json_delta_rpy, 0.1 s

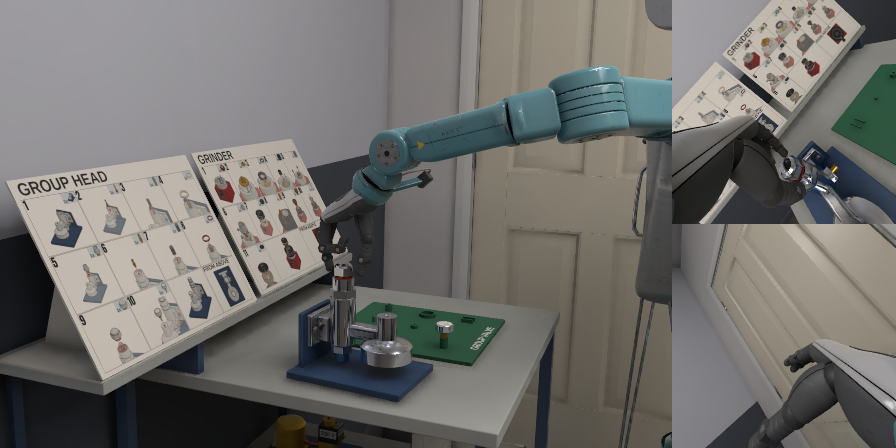R 310 -464 362, 94 33 -1, 32 -89 32, 96, tips 15 -12 123, 21 106 124, 4 106 125. L 451 597 185, -1 1 -100, -100 -6 1, 27, tips 16 -18 124, 15 -76 125, 6 -44 74. Base. Camera -304 1555 485, 62 -76 -19, -78 -63 1

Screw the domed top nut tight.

{"left": {"position": {"x": 0.5, "y": -0.7, "z": 0.1}, "rotation": {"roll": 0.2, "pitch": -0.1, "yaw": 6.9}}}
